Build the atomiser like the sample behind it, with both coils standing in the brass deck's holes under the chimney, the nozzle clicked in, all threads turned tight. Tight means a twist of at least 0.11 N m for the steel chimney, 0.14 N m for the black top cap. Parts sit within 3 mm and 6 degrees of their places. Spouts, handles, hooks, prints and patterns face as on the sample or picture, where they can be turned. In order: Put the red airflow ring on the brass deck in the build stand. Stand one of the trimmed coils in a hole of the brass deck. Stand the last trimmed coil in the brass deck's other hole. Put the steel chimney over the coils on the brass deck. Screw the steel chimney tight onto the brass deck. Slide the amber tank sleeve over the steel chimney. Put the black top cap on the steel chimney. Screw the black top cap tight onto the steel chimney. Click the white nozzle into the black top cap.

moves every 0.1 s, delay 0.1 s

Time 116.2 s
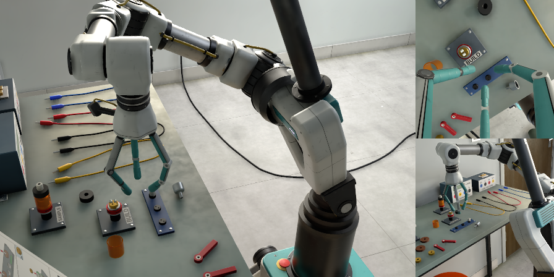C535 R465671453497600506574498568040t500473699i523513699m478513699e453614535

R509499504502487500500t500499500e502497503
R509500504502487500500e505490504
R510499504502488499500e504491505
R509498504501488499500
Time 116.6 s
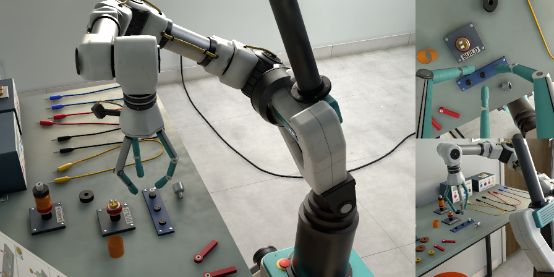C535 R468671455497600508561496579042t500472699i524513699m476514699e453612535

R509499504501487499500
R509499503502487499500
R509500503502487499500
R509499503502487499500
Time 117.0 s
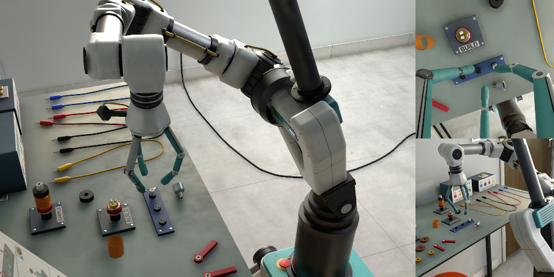C535 R470671456497600508550494587043t500472699i524513699m476514699e454611536

R509499504502487499500
R509499504502487499500
R509499504502487499500e502496502
R509499504501487499500e505491504
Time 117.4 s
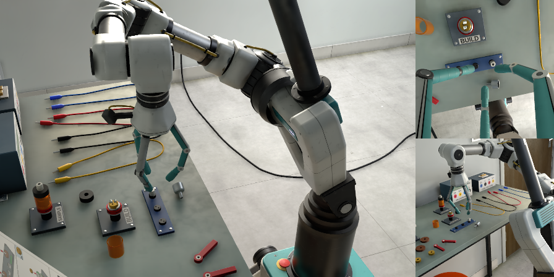C535 R473671458496599510536492593043t500472699i524513699m476514699e454612535

R509499504501488500500e505491504
R510500504502488499500e502496502
R509500503502487499500e499501501
R510499503502487499500e498504498
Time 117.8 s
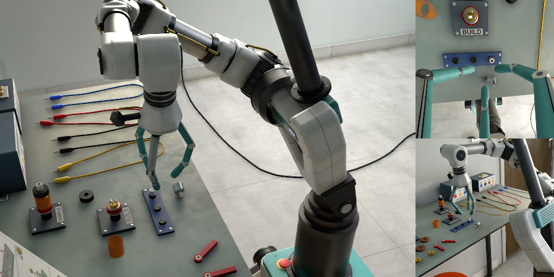C535 R476671460495599511520490597043t500472699i524513699m476514699e455609536

R510499504502487499500e497505499
R508499504502487499500
R509498504502487499500
R510499504502487499500
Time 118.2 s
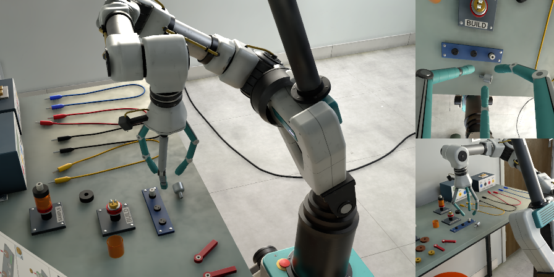C535 R478671461495599513506488599043t500472699i524513699m476514699e455609536

R508500503502488498500e501498502
R508500504502488498500e504493504
R509499504502488499500e505491504
R510501504502487499500
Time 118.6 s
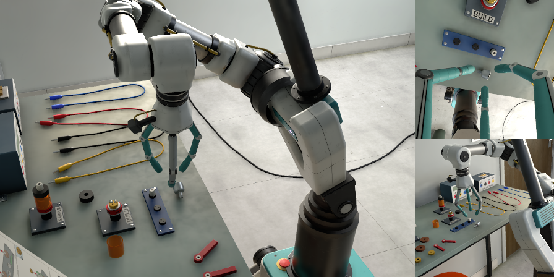C535 R481671463495599514489485598043t500472699i524513699m476514699e456608536

R509503503502487498500
R509509504502487498500
R508513504502488498500
R507516503501491499500
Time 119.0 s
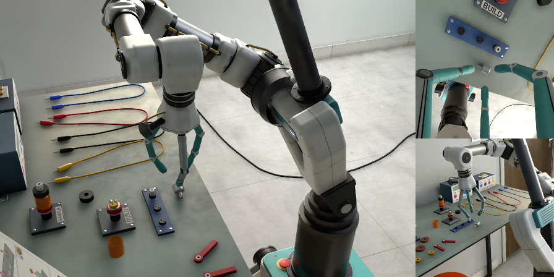C535 R484672464494599516474483595043t500472699i524513699m476514699e456608535

R505516501
R503512500
hold
hold
